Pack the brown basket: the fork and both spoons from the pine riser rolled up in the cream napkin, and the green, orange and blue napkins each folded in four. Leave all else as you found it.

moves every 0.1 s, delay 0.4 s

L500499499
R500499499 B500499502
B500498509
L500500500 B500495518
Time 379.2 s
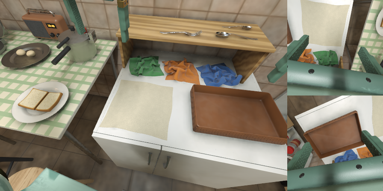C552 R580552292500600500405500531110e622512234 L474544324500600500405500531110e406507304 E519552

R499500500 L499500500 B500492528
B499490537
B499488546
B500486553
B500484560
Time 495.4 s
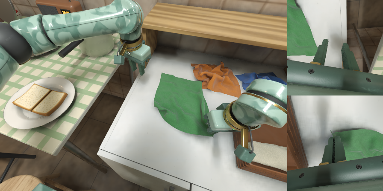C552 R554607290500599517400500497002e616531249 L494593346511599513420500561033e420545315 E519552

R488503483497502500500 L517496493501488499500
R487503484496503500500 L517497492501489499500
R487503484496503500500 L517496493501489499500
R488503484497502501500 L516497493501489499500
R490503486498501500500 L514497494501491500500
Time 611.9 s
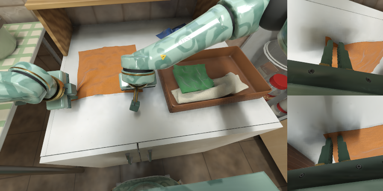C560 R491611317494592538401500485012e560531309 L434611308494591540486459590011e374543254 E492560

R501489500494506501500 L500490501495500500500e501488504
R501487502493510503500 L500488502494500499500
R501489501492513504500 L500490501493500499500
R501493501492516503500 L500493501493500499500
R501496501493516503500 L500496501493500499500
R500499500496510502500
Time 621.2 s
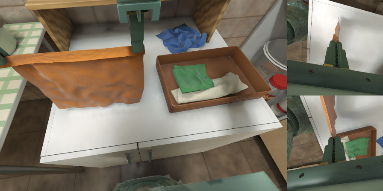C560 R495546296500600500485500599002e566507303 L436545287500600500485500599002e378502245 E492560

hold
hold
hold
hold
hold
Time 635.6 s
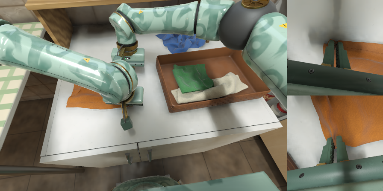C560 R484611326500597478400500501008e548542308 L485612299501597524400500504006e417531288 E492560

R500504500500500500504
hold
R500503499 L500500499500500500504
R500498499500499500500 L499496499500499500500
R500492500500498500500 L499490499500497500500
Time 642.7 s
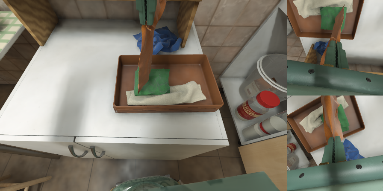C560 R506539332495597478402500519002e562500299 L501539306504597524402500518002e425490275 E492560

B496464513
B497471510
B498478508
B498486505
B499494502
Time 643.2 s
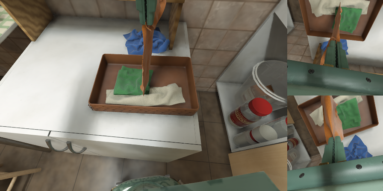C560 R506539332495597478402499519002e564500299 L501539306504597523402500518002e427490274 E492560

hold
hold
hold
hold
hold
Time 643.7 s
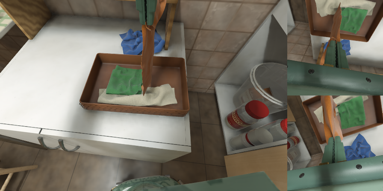C560 R506539332495597478402499519002e564500300 L501539306504597523402500518002e428490275 E492560

hold
hold
hold
hold
hold
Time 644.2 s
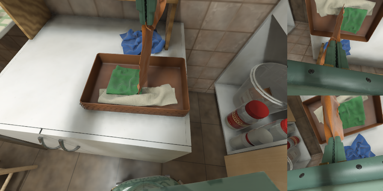C560 R506539332495597478402500519002e564500299 L501539306504597523402500518002e428490274 E492560

hold
hold
hold
hold
hold
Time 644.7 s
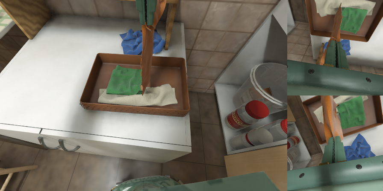C560 R506539332495597478402500519002e564500299 L501539306504597523402500518002e428490274 E492560

R506500500500499500500 L506500500
R512500501 L513500501500499500500
R518501501500498500500 L520500501500498500500
R520502501 L522501501501498500500
R521502502500498499500 L523502501501498500500
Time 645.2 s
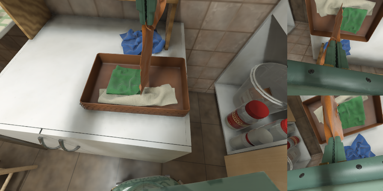C560 R506539332495597478402500519002e564500299 L501539306504597523402500518002e428490274 E492560

R521503502500498499500 L522502502
R520503501500498500500 L521503502500499499500
R519503500 L520503501500499499500
R518503500501499500500 L519503501501499500500
R517504500 L518503500501499500500
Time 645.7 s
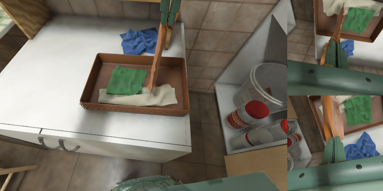C560 R515540333496597477401500516002e571500299 L510540307503597524401500515002e438490275 E492560

R516504500500499500500 L517504500500499500500
R516506500 L517506500500499500500
R514508501500499499500 L515508501500499500500
R511510500500498499500 L512510500
R504512500500498500500 L506513500501498500500
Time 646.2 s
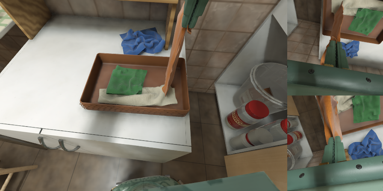C560 R525542334497598478401500513002e579501297 L522542308503597524401500513002e448491276 E492560

R499514500500498500500 L500515500
R495515500500498500500 L496515500500498500500
R492515500500498500500 L494514500499498499500
R488514500 L490514500
R484514501500499500500 L486515500500499500500
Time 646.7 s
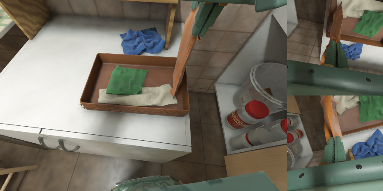C560 R531548335498597478401500511002e584503297 L528548308502597524401499511002e456494277 E492560

R481513501 L482513501
R480512501 L481512501500499500500
R480512501 L480512500
R480513501501499501500 L480513500
R481514501 L480513501
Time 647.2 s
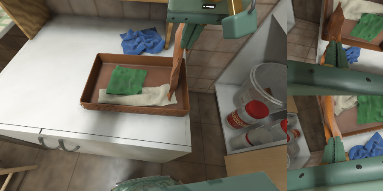C560 R525556335499597477400501508002e581507300 L523556308502597524400500508002e451496279 E492560

R481514502 L480513501
R480515502 L480513501
R479515501 L480514501
R480515501 L480514501
R481515501 L480514501
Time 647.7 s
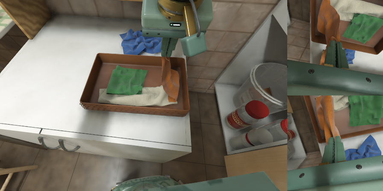C560 R515562336498598478400500507002e574512303 L513562309502597524400500508002e441499281 E492560

R481516501 L481514500
R481516501 L481515500
R481516501 L481516501
R482517501 L482516501
R483518501 L483516500
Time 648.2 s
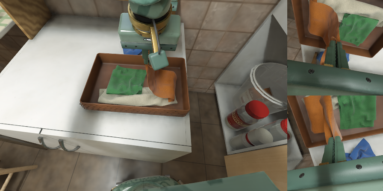C560 R504571337498597478400500507002e565517306 L502570310502597524400500508002e431502283 E492560

R484517501 L483515500
R486513501 L486513500
R490509501 L490509500
R495505500 L495504500
L499501500
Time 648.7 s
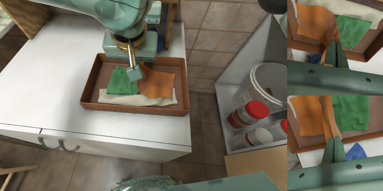C560 R495580338498597478400500507002e555523308 L493578311502597524400500508002e422507283 E492560

hold
hold
hold
R507499498 L506499498
R514500496 L513500497
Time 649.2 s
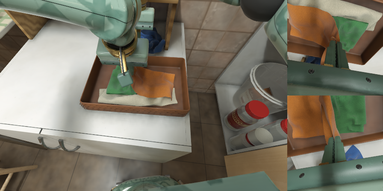C560 R490585338498597478400500507002e550526308 L488582311502597524400500508002e418510283 E492560

R520502495 L520501496
R523503494 L523502495
R524505493 L524504494
R523507493499500499500 L523506494
R522510493 L522508494
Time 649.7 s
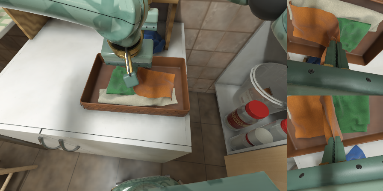C560 R494585337498598478400500507002e554526308 L492583311502597524400500508002e421510284 E492560

R520512492 L520510493
R518513492 L519511494
R517513493 L517512494e517510504
R516513494 L515512495e516512504
R514514495 L514512495
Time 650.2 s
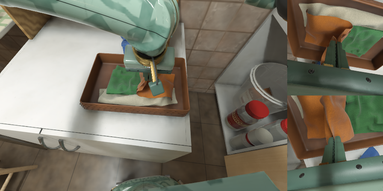C560 R506589334499597478400500507002e567527308 L504586308502597524400500508002e433511286 E492560

R513514496 L513512496
R512515496 L512513496
R509513497 L510512498
R507512496 L507510498
R506512497 L505510498
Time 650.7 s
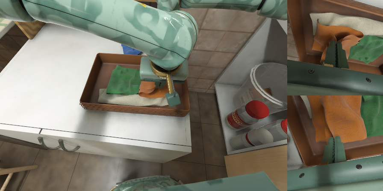C560 R515596331499597477400500507002e576530307 L512593305502597524400500508002e441515288 E492560

R504512498 L504511498
R502511499 L502511499
R500509499 L500509500
R498507500 L498508500
R497507500 L497508499
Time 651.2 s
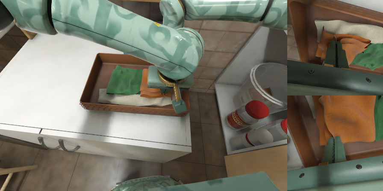C560 R519604330499597477400501507002e581534306 L517599304502597524400500508002e447520289 E492560

R496507500 L496508499
R496506500 L496506500
L498503500
hold
R500500499
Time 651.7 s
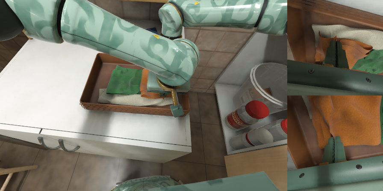C560 R519608330499597477400501507002e580537306 L516604304502597524400500508002e447523290 E492560

hold
R501500499500500500526 L501500499500500500528
R504499499 L504500499
R507499499 L508499499
R507500499 L508499499
R505500499 L506499499
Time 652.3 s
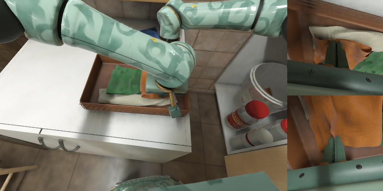C560 R518610330499597478400501507002e579538307 L515606305502597524400500508002e447524290 E492560

hold
hold
hold
R500493499 L500494499
R500486499500500501500 L500488499
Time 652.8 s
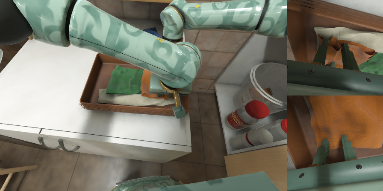C560 R520610330499597477400500507028e581538306 L518606304502597524400500508030e450525290 E492560

R500478498501500501500 L500481499
R499474498 L500478500
R499471498502500500500 L498475500
R499472499503500500500 L494475500
R500474500506500500500 L483477502
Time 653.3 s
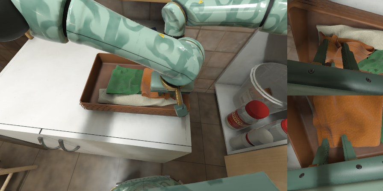C560 R520606330498597478400500507028e582536306 L519602304502597524400500508030e449523289 E492560

R499477500508501499500 L469480504501501500500
R497481501509501499500 L459483505502501500500
R496485501509501499500 L456486506502501500500
R497488501509501499500 L455490506501502501500
R497489501509501499500 L454492506501502501500
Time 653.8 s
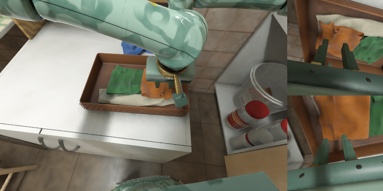C560 R520592330498599485400499508028e585528304 L513590305502597524400500508030e445515288 E492560

R496490501508500499500 L453493507502502501500
R494490501508500499500 L453494507502503501500
R493491502508501499500 L454495508502503501500
R491491502507501499500 L454495509502503502500
R489492502507500499500 L455495510502504502500
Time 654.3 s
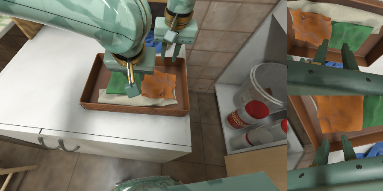C560 R519585330499600501400499509028e586523303 L490584308503596528401500511030e421510284 E492560

R488493502507500499500 L455496511502504502500
R488495502507501499500 L455497511502504502500
R487495502506501499500 L456497511502505502500
R487496502505500499500 L460498510502505502500
R488497502505500500500 L466498509502504502500
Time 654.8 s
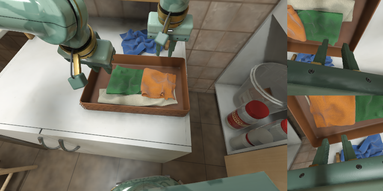C560 R515581332501599514401500510028e584519303 L468581313503595531401498517030e398513274 E492560

R492499501 L476499506
R495499500502500500500 L485499504501501501500
L493499502500501501500
hold
hold
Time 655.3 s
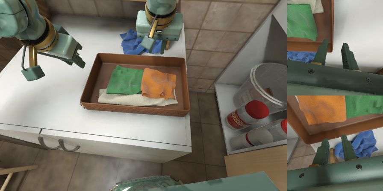C560 R507579333502597525401500511028e578517304 L445580319504594534404495526030e383519263 E492560

hold
hold
B500506496
B501516490
L499500499 B503528482
B504539476
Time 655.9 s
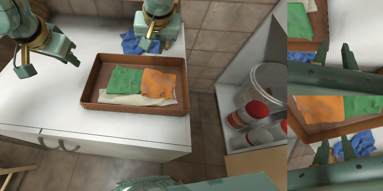C560 R507579333503597526401500511028e576517305 L442580320503594534404494527030e380520260 E492560

R499500500 B505549470
B505557465
B506563460
B507565459
B508567458
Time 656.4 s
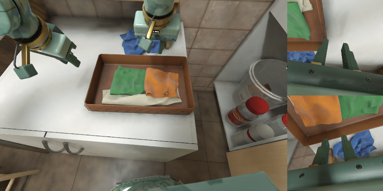C560 R506579333502597526401500511028e576517305 L442580320503594534404494527030e380520260 E492560

B507567458
B506563461
B506558464
B506552467
B504543473
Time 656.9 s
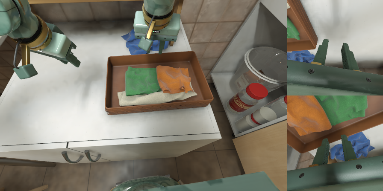C560 R506579333502597526401500511028e576517305 L442580320503594534404494527030e380520260 E492560

B503532480
B502521487
B501510494
hold
hold
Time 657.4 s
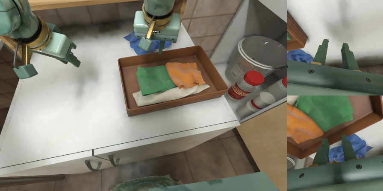C560 R507579333503597526401500511028e577517304 L443581320503594534404494527030e381520260 E492560

hold
hold
R505499496500499500495 L505499503500500500495
R511499493500499501500 L513499507499499499500
R519499489499498502500 L522500513499498499495
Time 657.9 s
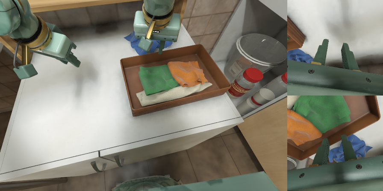C560 R506579333503597526401500511028e576517305 L442580320503594534404494527030e380520260 E492560

R524500485499498503500 L528500518498497499495
R528499482499497503500 L533501522498496499495
R530499482499497502500 L536501524498496498495
R530499484499497502495 L538502525499496498494
R529500485499497502500 L538502526499495498500
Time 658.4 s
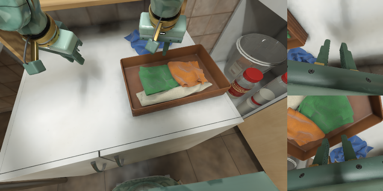C560 R510579331501597526400499510028e582517303 L446580322504594533404495526023e385519265 E492560

R527500487499497501494 L538502526499495498500
R524499489499497500500 L536503527500495498500
R521499492499498499500 L534504526500495499500
R519499494500498499500 L533506525500494499500
R518500495500498499500 L532507525500494500500
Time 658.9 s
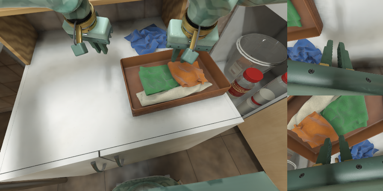C560 R525579323495597525400494504018e600519295 L464582334504595529402498519012e404519280 E492560

R517500495500498499500 L531508525500494500500
R516499496500498499500 L530510526501494500500
R515499496 L527513524501494500500
R513499496500499500500 L522516518501496500500
R511499497 L516518513501497500500
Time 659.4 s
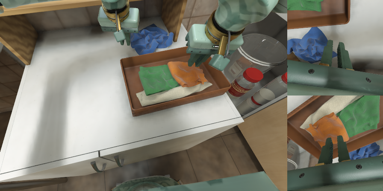C560 R538579319494597524400494499012e611520287 L484585349502596527400500508012e426523289 E492560

R507499498 L510520509501498500500
R505500498 L506522506
R504500498 L504522503501499500500
R504499498 L503521502
L501517501
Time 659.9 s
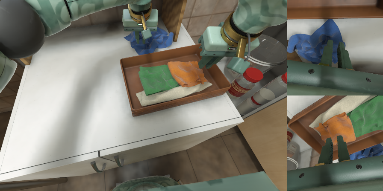C560 R545579317494597524400495497012e617522281 L497591360500596527400500500012e449533291 E492560

R501500499 L500513501
L500507500
hold
hold
R500499500
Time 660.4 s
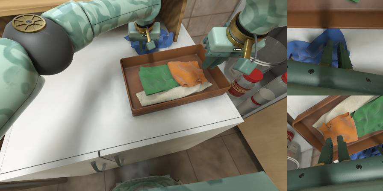C560 R547579317494597524400495497012e619522280 L500603362500596528400500498012e456541290 E492560

hold
hold
L501503499
L502508499
L503511499
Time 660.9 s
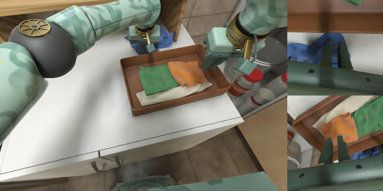C560 R547579317494597524400495497012e619522280 L500605362500596528400500498012e457542289 E492560

L503511498499500501500
L503510498
L503508499
L502505499
hold
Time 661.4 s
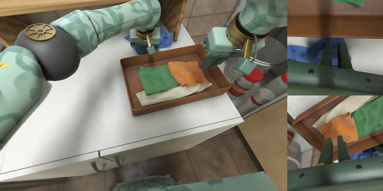C560 R547579317494597523400495497012e619522279 L501608362500596528400500498012e458544289 E492560

hold
L494502499500501500500
L488502498500502500500e475493507
L479502497500504500500e464490509
L474502495500505500500e460491507
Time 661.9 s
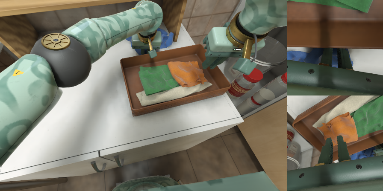C560 R547579317494597524400495497012e619522280 L502612362499596527400500497012e462547288 E492560

L472501494500505500500e460493505
L472501494499505500500e464494502
L472501494499506500500
L472501493500506500500
R500499499 L472501493500505500500
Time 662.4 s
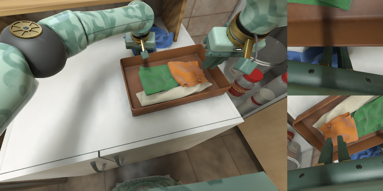C560 R547579317494597524400495497012e619522280 L495611361500596528400500502012e449543291 E492560

L472501493499505500500
L473501493499506500500
L473501493500506500500
L472501492500506500500
L473501491499506500500
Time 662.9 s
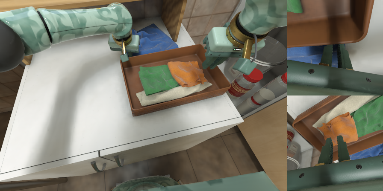C560 R548579317494597524400495497012e619522280 L481612358503596528401500512012e431540291 E492560

L473501491499507501500e475497492
L473501491500507501500e475497491
L473501491500506500500e475499490
L473501490500506500500
L473501490499506500500
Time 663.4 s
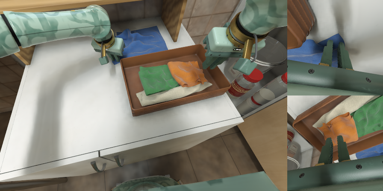C560 R548579317494597524400495497012e619522280 L467612355507596527403500523012e416540287 E492560

L473501490499506500500
L473501490499505500500
L473501489500505501500
L474501488500505501500
L474501488499504500500
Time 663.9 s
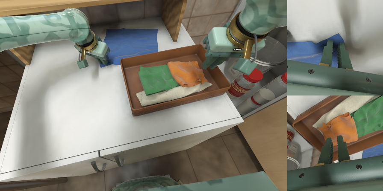C560 R548579317494597524400495497012e619522280 L455612351509596527406500533012e403539282 E492560

L474501487499504500500
L475501486499504501500
L475501486499504501500
L475501486499504500500
L475501486499504500500e483498483
